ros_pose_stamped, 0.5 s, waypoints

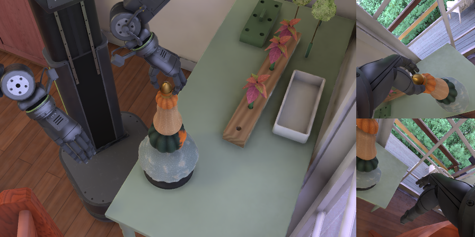R 415 -202 374, -1 1 -100, 92 39 0, 81, tips 13 -10 103, 18 89 104, 3 89 105, -11 91 102, -24 88 86. L 420 53 417, 0 -2 -100, -77 -64 1, 35, tips 13 -16 105, 20 -63 105, 6 -63 105, -8 -34 55, -18 -33 50. Base. Camera 961 -279 1179, -48 33 -82, 56 83 0
right_pose: {position: {x: 0.4146, y: -0.2017, z: 0.3742}, orientation: {x: -0.554, y: -0.833, z: -0.001, w: 0.004}}
right_gripper: {position: 0.0806}
right_thumb: {thumb_x: 0.0126, thumb_y: -0.0104, thumb_z: 0.1032}
right_index: {index_x: 0.0180, index_y: 0.0894, index_z: 0.1041}
right_middle: {middle_x: 0.0030, middle_y: 0.0895, middle_z: 0.1054}
right_ring: {ring_x: -0.0109, ring_y: 0.0906, ring_z: 0.1022}
right_little: {little_x: -0.0239, little_y: 0.0877, little_z: 0.0859}
left_pose: {position: {x: 0.4202, y: 0.0533, z: 0.4171}, orientation: {x: 0.905, y: -0.426, z: 0.002, w: 0.008}}
left_gripper: {position: 0.0352}
left_thumb: {thumb_x: 0.0130, thumb_y: -0.0155, thumb_z: 0.1046}
left_index: {index_x: 0.0197, index_y: -0.0631, index_z: 0.1052}
left_middle: {middle_x: 0.0056, middle_y: -0.0635, middle_z: 0.1051}
left_ring: {ring_x: -0.0082, ring_y: -0.0342, ring_z: 0.0553}
left_little: {little_x: -0.0176, little_y: -0.0333, little_z: 0.0495}
base: {forward: 0.0000, left: 0.0000, turn_left: 0.000}

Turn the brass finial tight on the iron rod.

right_pose: {position: {x: 0.4146, y: -0.2015, z: 0.3743}, orientation: {x: -0.553, y: -0.833, z: -0.002, w: 0.004}}
right_thumb: {thumb_x: 0.0126, thumb_y: -0.0107, thumb_z: 0.1035}
right_index: {index_x: 0.0179, index_y: 0.0896, index_z: 0.1044}
right_middle: {middle_x: 0.0030, middle_y: 0.0897, middle_z: 0.1054}
right_ring: {ring_x: -0.0109, ring_y: 0.0905, ring_z: 0.1022}
right_little: {little_x: -0.0231, little_y: 0.0875, little_z: 0.0855}
left_pose: {position: {x: 0.4195, y: 0.0530, z: 0.4191}, orientation: {x: 1.000, y: -0.022, z: 0.003, w: 0.004}}
left_thumb: {thumb_x: 0.0129, thumb_y: -0.0148, thumb_z: 0.1046}
left_index: {index_x: 0.0198, index_y: -0.0628, index_z: 0.1055}
left_ring: {ring_x: -0.0082, ring_y: -0.0344, ring_z: 0.0553}
left_little: {little_x: -0.0174, little_y: -0.0333, little_z: 0.0496}
base: {forward: -0.0001, left: 0.0001, turn_left: 0.000}
